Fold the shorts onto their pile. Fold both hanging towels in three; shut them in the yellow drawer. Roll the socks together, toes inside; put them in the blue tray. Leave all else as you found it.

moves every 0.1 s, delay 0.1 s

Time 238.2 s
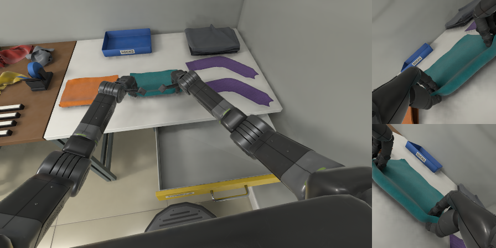C556 R490654406491597524468474591013t516526626i522552626m504556627r487549622l472554609e548604309 L441654398501596527498527404007t516466626i521444627m504444627r487452622l472448610e428607284 E490556

Rt500518496i499492497m500496497 L500502499t499488497i500507498m500505498
Lt500484495i499508497m501506498
Lt500483495i499509497
Rt500516496m500497499
hold
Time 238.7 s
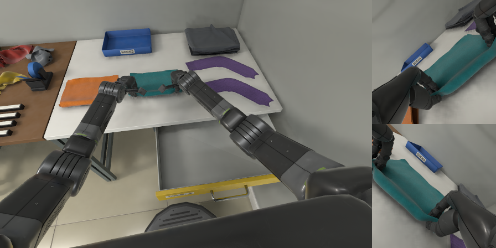C556 R490654406491597524468474591008t517529625i521550625m504554625r487548622l472549609e548604309 L441654398500596527498527404005t517465626i521445627m504445627r487453621l472451610e428607285 E490556

hold
R502500499t501525492i499488495m500495498 L500500499t500476491i499513494m500508496
R502499499t502536485i498482492m501492496 L500499499t502466484i498519491m500511494
Rt503540482i498480491m501490496 L500499499t503461481i498522490m501513494
Rt503540482i497480490m501491496 Lm501512494
Rm500491496
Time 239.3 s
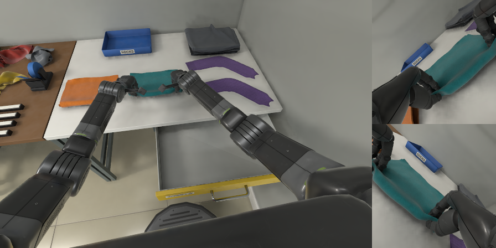C556 R490654406491597524468474591005t517531625i522549625m504552624r487548622l472549609e548604309 L441654398500596526498526404002t519463625i524445626m504446626r487453621l472451610e428607285 E490556

Rt503540481i497479489 L500500498
Rm501490495 Li498524489m502512494
Lt503463480
R501500499 L499499499
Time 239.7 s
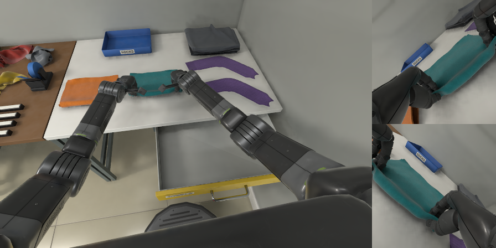C556 R490654406491597524468474591004t517533625i522552626m504552625r487548622l472549609e548604309 L441653398501596527498527404002t517462625i521444627m503446626r488453621l472451610e428607284 E490556

R501497499 L500497499m500513494
R501494500501500500500 L501493500501500500500
R501487500503500501500t502538482 L500487500503500500500
R501481500504500502500 L500481500504500500500
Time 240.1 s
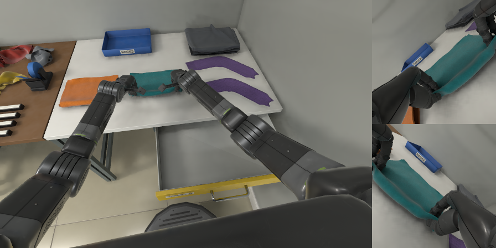C556 R490653406491597525468474591004t518533625i522552626m506551625r487548621l472549609e549604308 L441653398500596527498527404001t518462625i523445627m503447626r488453621l472451610e427607284 E490556

R500477500504500502500 L500477500504500500500t502462481
R500477500504500501500 L501475501505500500500
R500478501505500501500 L501477501505500500500
R500480501504500501500 L500480500504500500500i496525489
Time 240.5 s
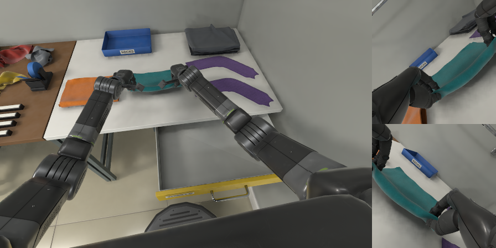C556 R490644406489595530469468590003t518534625i522552626m506551625r487548621l472549609e552605308 L441644398500594533498533406001t518462625i523444627m503447626r488453621l472451610e425608282 E490556

R500484500503500501500 L500484500503500500500t502462480
R500489500502500501500 L500490500502500500500
R500495499 L500495499m502513494
R500497499
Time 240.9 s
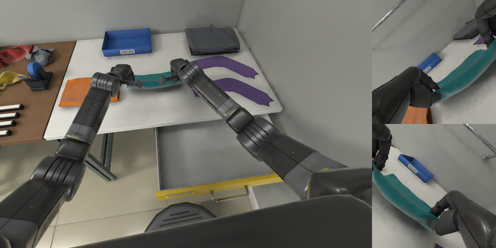C556 R490638407488593535470463588003t518534625i522552626m506551625r487548621l472549609e553606307 L441638399501593537498537407001t518462625i522444627m502447626r488453621l472451610e424608282 E490556

hold
Lt502461480i497526489
hold
L501498499m504512494
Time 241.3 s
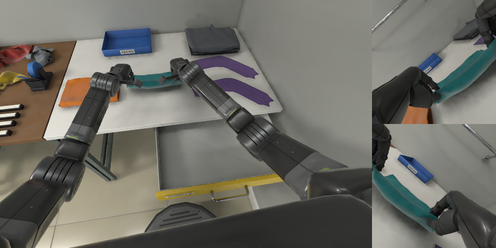C556 R490638407488593535470463588003t518534625i522552626m506551625r487548621l472549609e553606307 L440637399501593537498537407001t517462625i522444627m501448626r488453621l472451610e424608281 E490556

Lt503460480
R501497499 L501496500
R500493500 L500492500m501513493
R500485501 L500485500
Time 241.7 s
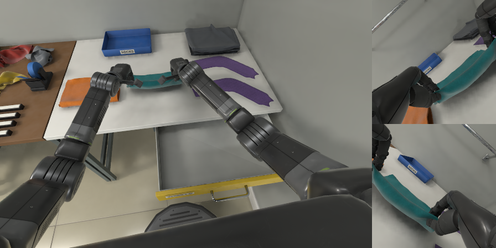C556 R490637407488593535470463588003t518534625i522552626m506551625r487548621l472549609e553606307 L441637399500593537498537407001t518462626i521445627m505448627r488453621l472451610e424608282 E490556

R500476501 L500477501
R501470501 L501470502
R502467502e505489510 L502467502e494489509
R503469501e506489510 L503469500e489487508
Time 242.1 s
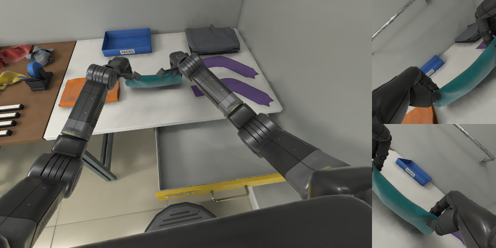C556 R490629408488593535470463588003t518534625i522552626m506551625r487548621l472549609e554603309 L441628400500593537498537407001t517462626i521445627m504448627r488453621l472451610e423606283 E490556

R504472500 L503472500e489486508
R505479497 L504478498
R508482495499500500500 L508482494499500500500
R512486489498500499500 L513486488498500500500
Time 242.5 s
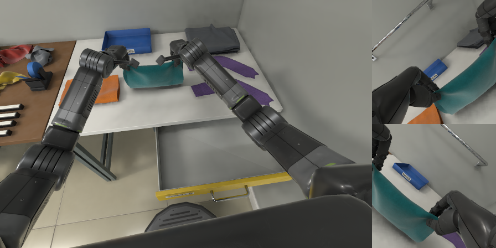C556 R491617408488593535470463588003t518534625i522553626m506551625r487548621l472549609e556600312 L442617400500593537498537407001t517462626i521445627m504448627r488453621l472451610e420601286 E490556

R518486483498500499500 L518486482498500500500
R523488477497500499500 L523489477497500500500
R525489473 L525490474497500500500
R525492472498500499500 L526492472497500500500
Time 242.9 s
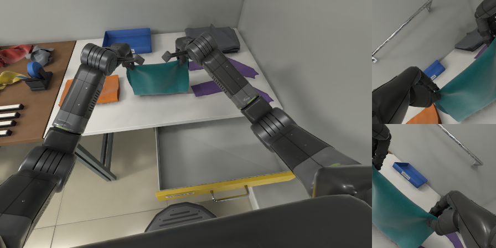C556 R498612402489594532469466589003t518534625i522552626m506551625r487548621l472549609e564601311 L449612393500594535498535406001t517462626i521445627m504448627r488453621l472451610e420603285 E490556

R525495473497500499500 L526494473498500500500e503506496
R524497475 L524496475498500500500e496500498
R523499476497500499500 L522498476497500500500e497499499
R522499476497500499500 L522499477497500500500e503503499
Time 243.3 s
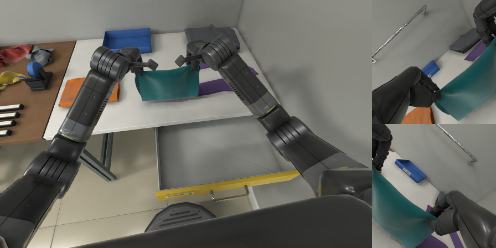C556 R509610390490595530469469590003t518534625i522552626m506551625r487548621l472549609e574604306 L460610382500595532498532405001t517462626i521445627m504448627r488453621l472451610e421605283 E490556

R523499476497500499500 L524500476497500500500e506504499
R524500476497500499500 L524499476497500500500e501499501
R524500476 L524500476497500500500e501498502
R523501476497499499500 L523501476497500500500
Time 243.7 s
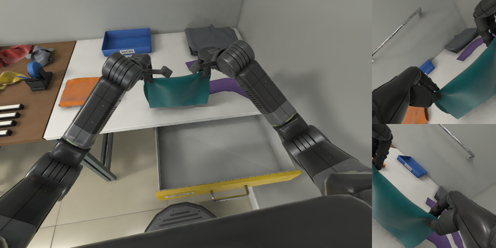C556 R519610380491596526469472591003t518534625i522552626m506551625r487548621l472549609e585606300 L470610372500596528499528404001t518462626i521445627m504448627r488453621l472451610e422606283 E490556

R523500477 L523501476
R522501477497500499500 L522501477497500500500
R520502477497500499500 L521502477
R518501478497500499500 L518501479497500500500
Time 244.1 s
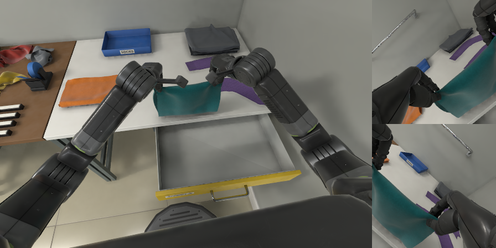C556 R529611370492597523468476592003t518534625i522552626m506551625r487548621l472549609e595606293 L479611362500597525499525403001t518462626i521445627m504448627r488453621l472451610e425608282 E490556

R516502479497500499500 L516502480
R513505481 L514506480497500500500
R512510481498500499500 L512511480
R511517481498500499500 L511517481498500500500
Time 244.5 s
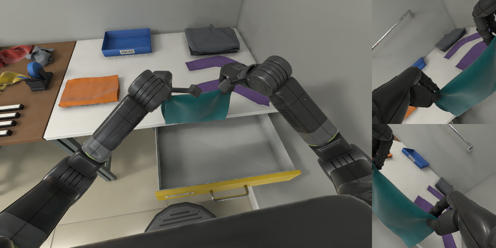C556 R536613362493598520468479592003t518534625i522552626m506551625r487548621l472549609e603605286 L487613353500598521499521402001t518462626i521445627m504448626r488453621l472451610e430611281 E490556

R510524482498500499500 L510524482498500499500e501510487
R507528486498500499500 L507528486498500500500
R504529492498500499500 L503529492498500500500
R501530496 L501530497
